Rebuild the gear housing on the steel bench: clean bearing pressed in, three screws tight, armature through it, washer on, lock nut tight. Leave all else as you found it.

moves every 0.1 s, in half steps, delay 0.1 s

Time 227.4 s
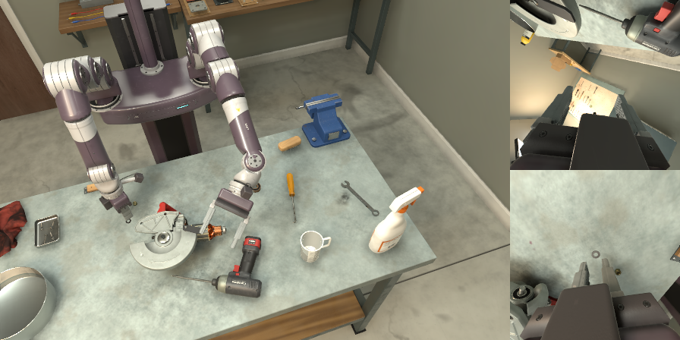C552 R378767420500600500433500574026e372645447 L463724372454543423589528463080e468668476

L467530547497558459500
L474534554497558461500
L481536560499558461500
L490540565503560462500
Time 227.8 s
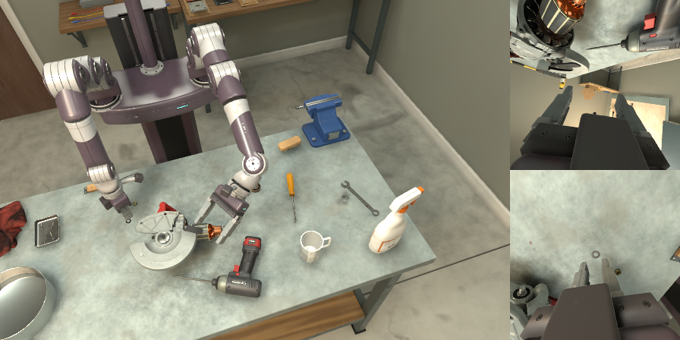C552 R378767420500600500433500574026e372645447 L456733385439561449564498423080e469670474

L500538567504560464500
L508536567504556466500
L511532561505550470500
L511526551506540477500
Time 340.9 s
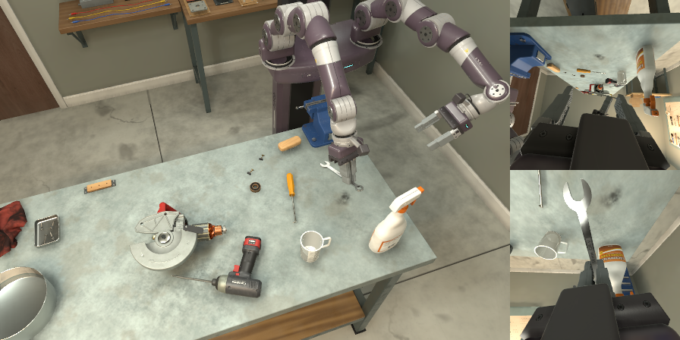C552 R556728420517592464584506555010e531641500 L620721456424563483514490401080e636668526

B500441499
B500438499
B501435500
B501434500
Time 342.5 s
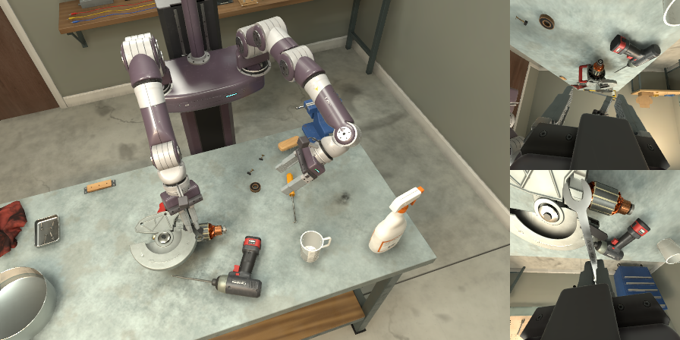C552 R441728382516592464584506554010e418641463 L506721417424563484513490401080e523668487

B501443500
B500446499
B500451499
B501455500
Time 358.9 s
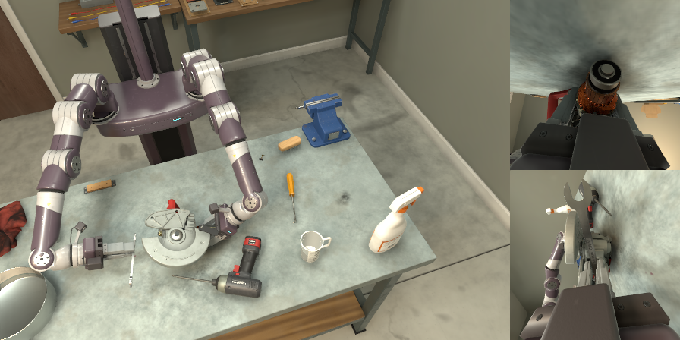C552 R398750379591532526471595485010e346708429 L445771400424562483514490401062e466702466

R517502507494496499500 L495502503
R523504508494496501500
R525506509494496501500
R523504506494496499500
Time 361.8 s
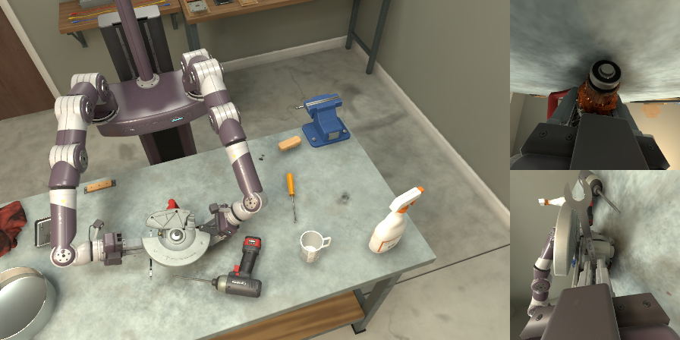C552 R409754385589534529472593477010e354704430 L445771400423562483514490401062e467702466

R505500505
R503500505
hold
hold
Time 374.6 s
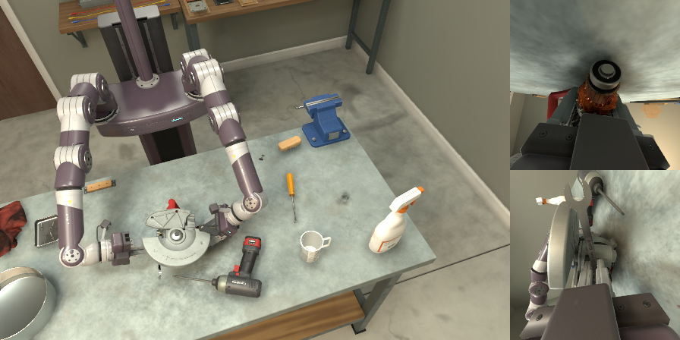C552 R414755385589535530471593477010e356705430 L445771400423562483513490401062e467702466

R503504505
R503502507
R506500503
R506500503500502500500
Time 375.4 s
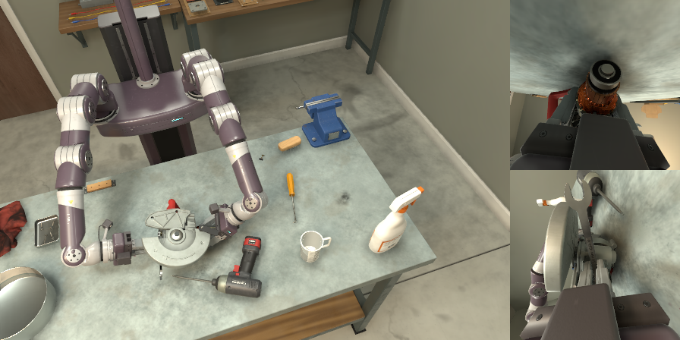C552 R415756386589534529472593478010e357705431 L445771400423562483513490401062e467702466

R504498501
R504498501
R504498503498504498500
R504498503
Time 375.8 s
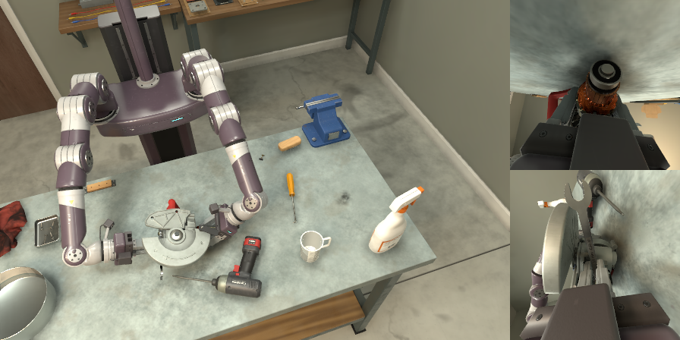C552 R415756386590533527472594478010e357704431 L445771400423562483514490401062e467702466

R504498503
R506498501500502498500
R506498501500504498500
R506498503498506498500
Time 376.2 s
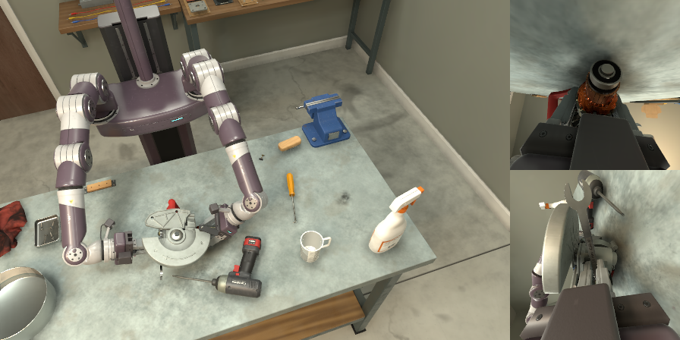C552 R415756386591533526473594479010e357704431 L445771400423562483514490401062e467702466

hold
R508498501498504500500
R508500501
R506500501498506498500
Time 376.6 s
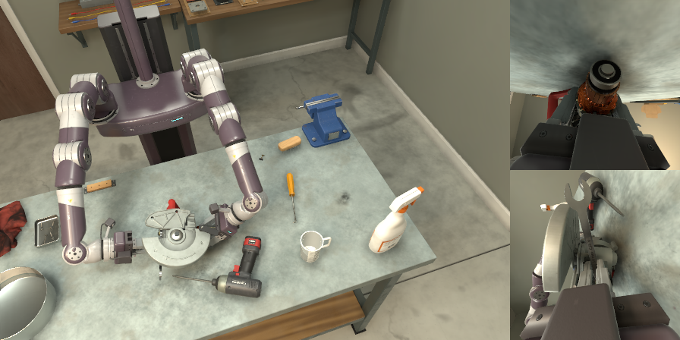C552 R415756386591533524472594479010e357703431 L445771400423562483514490401062e467702466

R502498502500500500500 L502498502
hold
hold
hold
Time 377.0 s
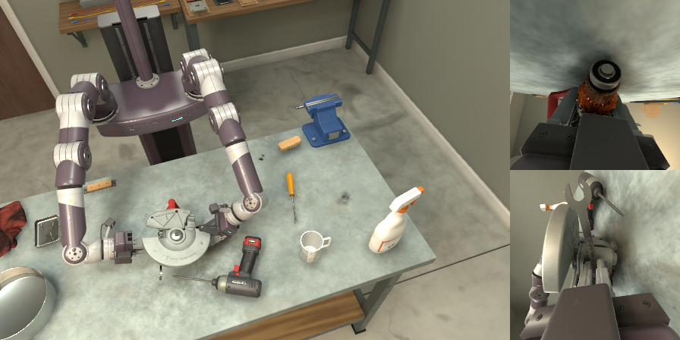C552 R415756386591533525472594479010e357703431 L445771400423562483514490401062e467702466

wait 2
R500496502
R500500502506504501500
R498502502514506502500
R498504502518506501500
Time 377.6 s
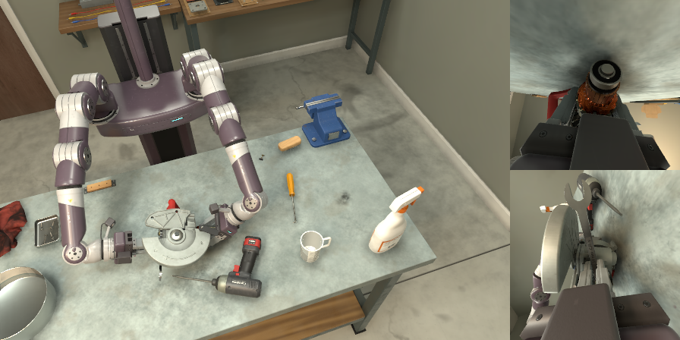C552 R415757386591532524471594482010e356703431 L445771400423562483514490401062e467702466

R498504502518506501500
R498504502518506503500 L502498502
R498504502520506504500
R498504502520508504500
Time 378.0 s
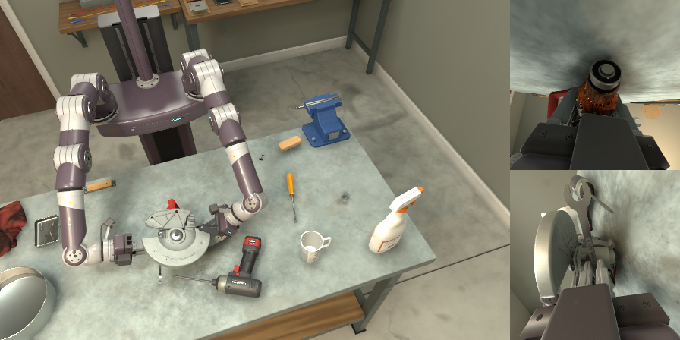C552 R415758386592530525470595497010e356706431 L445771400423562484513492401062e467702466

R498504502520508504500
R497504504522508504500
R497504504520508504500
R497504504520506504500
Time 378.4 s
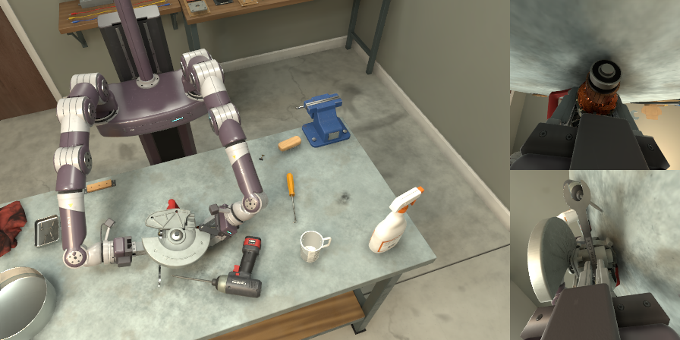C552 R414759386593529524468594510010e356707430 L445771400423562485513493401062e467703466

R497504504522508504500
R497504504518508503500
hold
hold
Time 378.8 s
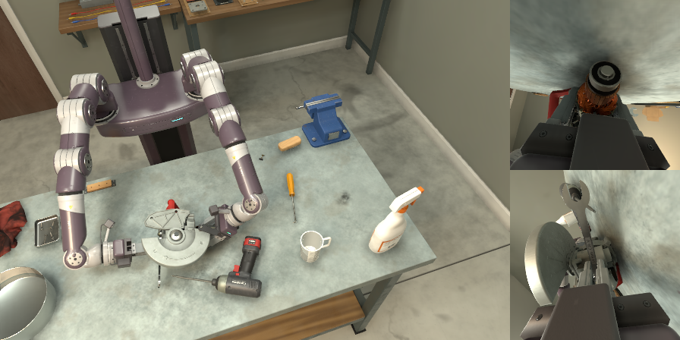C552 R414760386593527524468593517010e355708430 L445771400423562486513494401062e467703466

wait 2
R502494502494498501500
R504490503482494499500
R504490503486496499500
R502494502496500499500
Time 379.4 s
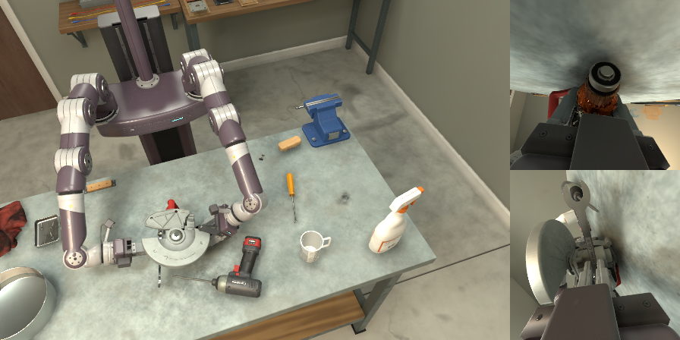C552 R414760385592529525468594510010e356707430 L445771400423562484513491401062e467702466

hold
hold
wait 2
R499496504
R499496504498500500500
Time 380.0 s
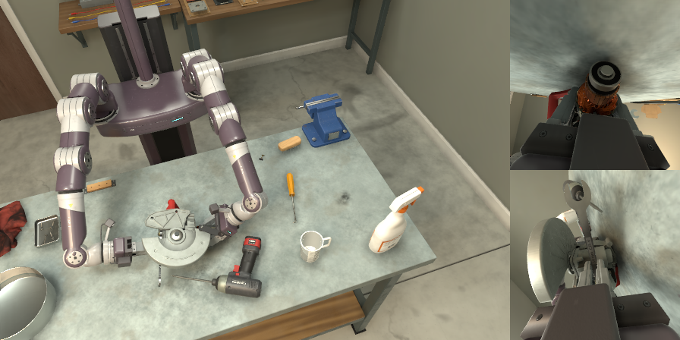C552 R414759385592529524468594508010e356706430 L445771400423562483514491401062e467702466

R497494504496498499500
R493492503
R489492502
R487492502
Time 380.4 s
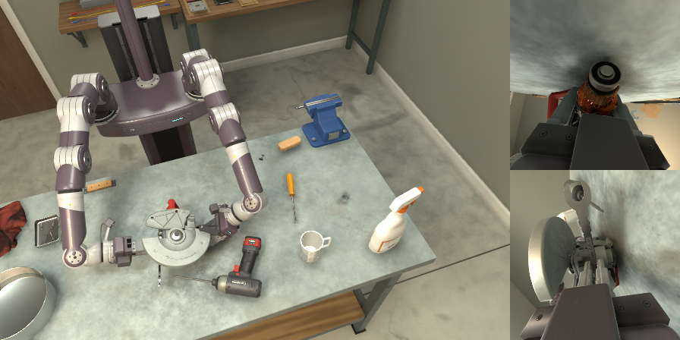C552 R414759385592530524468594506010e355706430 L445772400423562483514490401062e467702466

R489494502
R489494502
R489494502
R489494502
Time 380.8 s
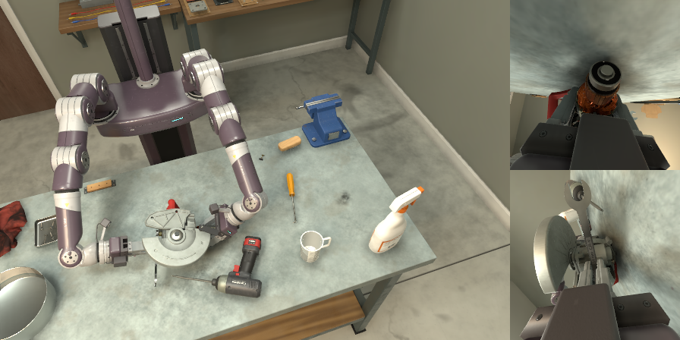C552 R411758385592530525468595506010e354705430 L445771400423562483514490401062e467702466

R489494502
R489494502
R494496501
hold
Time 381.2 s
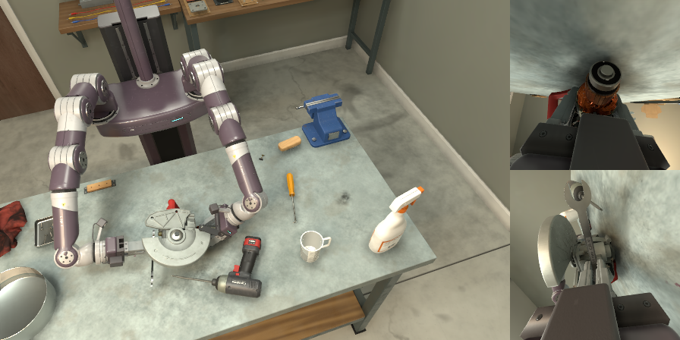C552 R409757385592529524468595506010e353705430 L445771400423562483514490401062e467702466

hold
R501496504
hold
hold
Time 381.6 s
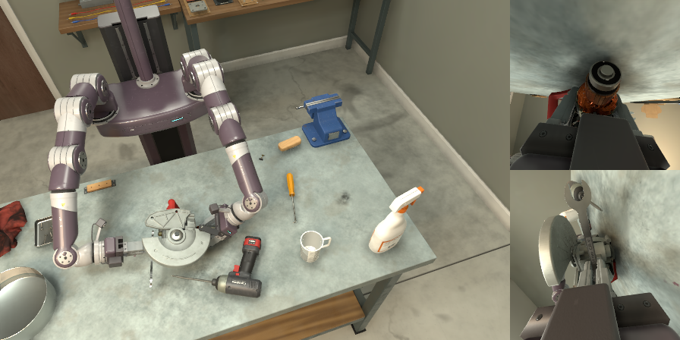C552 R409757385592529525468595506010e353705430 L445771400423562483514490401062e467702466

hold
hold
hold
R501498504
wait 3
R496496501
R489494502
R478488500
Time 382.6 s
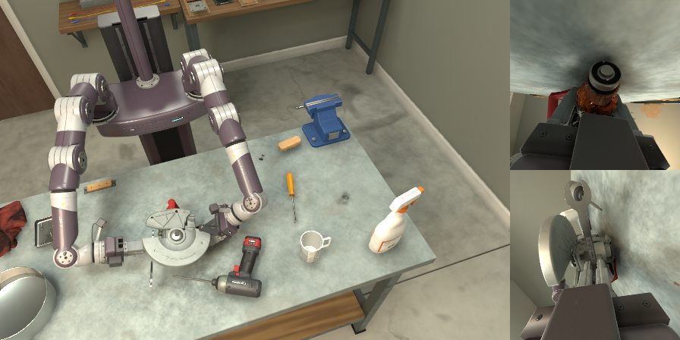C552 R409757385592530525468595506010e352705430 L445772400423562483513490401062e467702466

R466480498
R450470497
R442460496
R442444496
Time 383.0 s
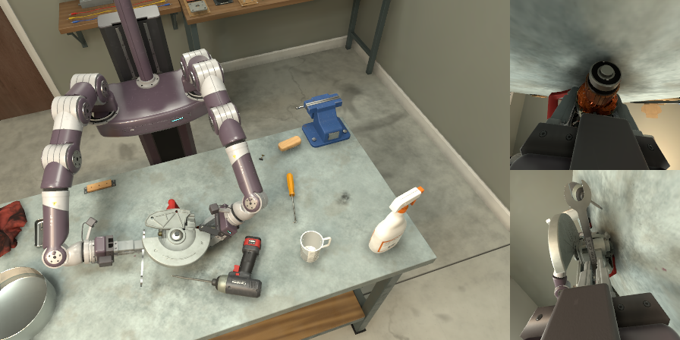C552 R401753384592529524468595507010e348702430 L445772400423562483513490401062e467702466

R452426497 L502494502501500496500
R465408500 L500494502501500492500
R480396500 L500492502500500490500
R489400502 L500492502500500490500
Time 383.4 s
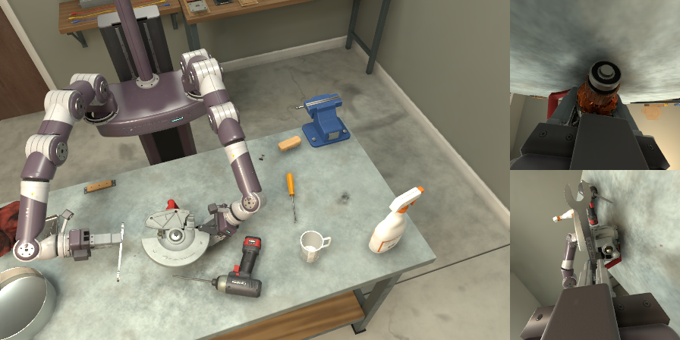C552 R390738382592530524468595507010e342691431 L445771400425564484513490401062e466701466

R493412503 L500490502500500488500
R497436504 L500490502501500486500
R500458502 L498488502502500486500
R502478502 L500488502502500486500
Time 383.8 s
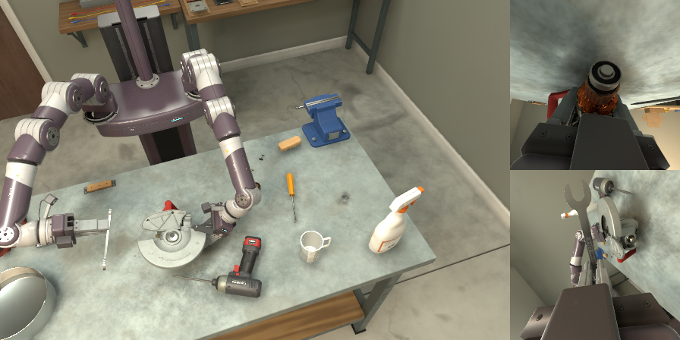C552 R388720382592530524468594507010e341680433 L444770400432572484512490401062e463695466

L500490502501500486500
L502490502500500488500
L502492502502500490500
L504494503501500494500
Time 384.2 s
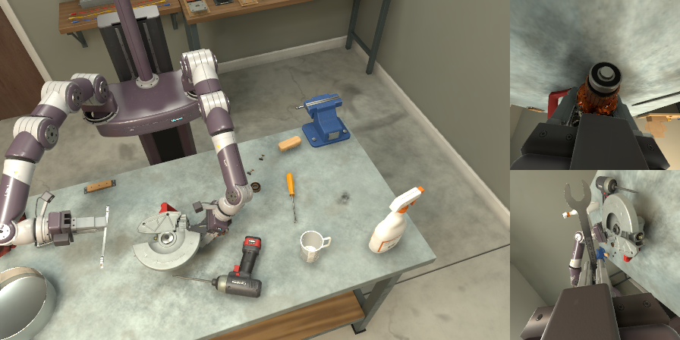C552 R388718382592529524468595507010e341679433 L443769400441579486511490401062e459689467

L506494503501498496518
hold
hold
hold
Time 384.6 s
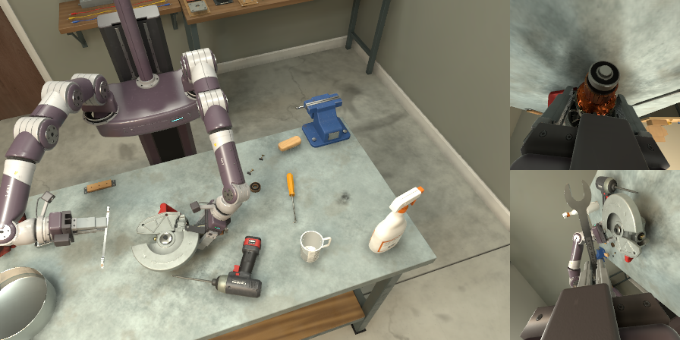C552 R388718382592530525468595507010e341679433 L443768400443581486511490401080e459688467

hold
L501494504
L509486506
L519472509
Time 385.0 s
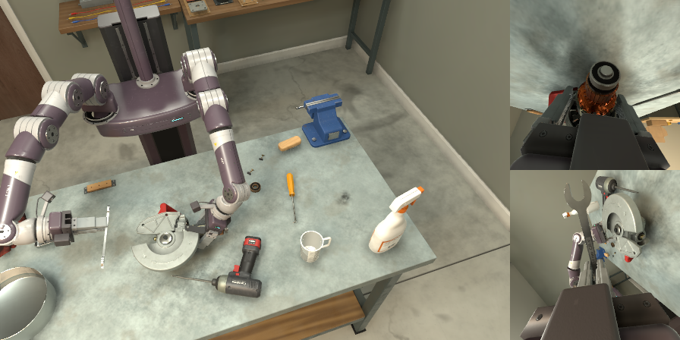C552 R388718382592529525468595507010e341679433 L444767400443581486511490401080e459687467

L528456511
L534438512
L538420513
L536404513
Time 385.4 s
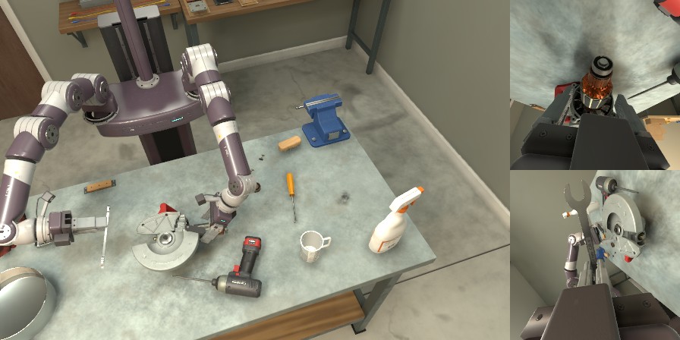C552 R388718382592529525468595507010e341679433 L450757402443581485511490401080e463679470

L530394512500502500500
L525388511
L517386509
L513400506
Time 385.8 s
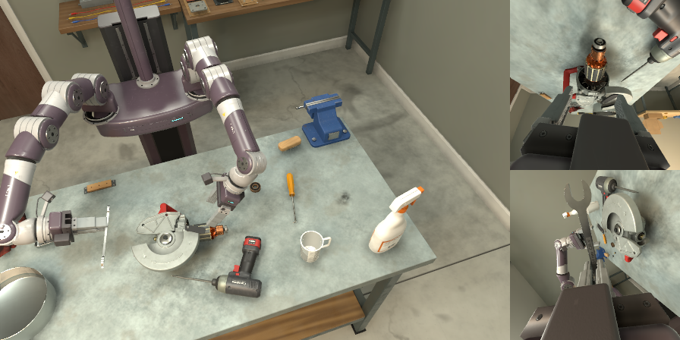C552 R388718382592529525468595507010e341679433 L456733403443581485511489401080e464667474

L511414506
L507440505
L503462505
L501480504
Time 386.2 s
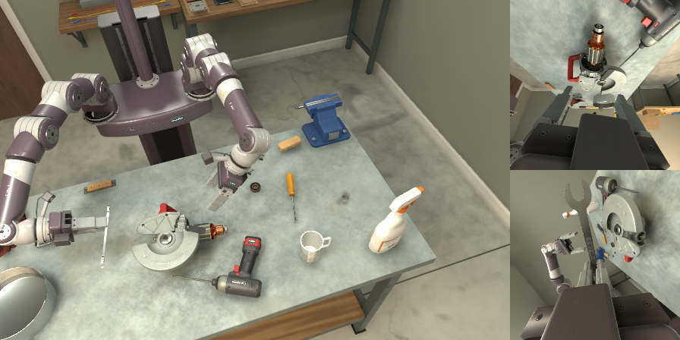C552 R388718382592530524468595507010e341679433 L459718404443581485511490401080e464663476

hold
hold
hold
R499492504 L500494502
